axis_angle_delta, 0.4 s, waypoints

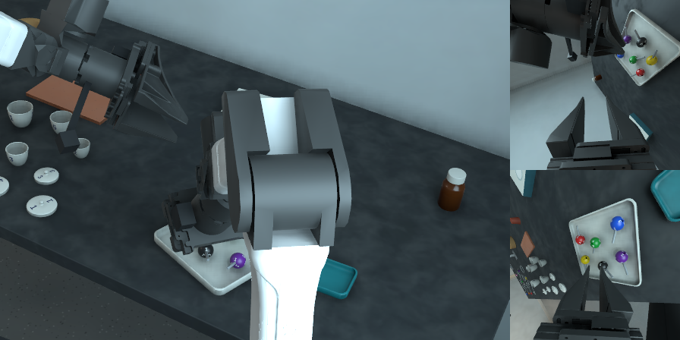R 446 -95 63, 37 42 -83, -62 -56 -55, 18. L 481 -6 182, 29 -89 -37, 7 40 -91, 38. Camera -386 -380 852, 76 22 -61, 34 -94 8

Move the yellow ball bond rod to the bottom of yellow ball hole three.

right position: -1.0 5.0 -1.5; rotation: 0.16 -0.45 0.88 9.2; gripper: 1.8
left position: 2.0 -1.3 -3.5; rotation: -0.32 0.92 0.21 33.9
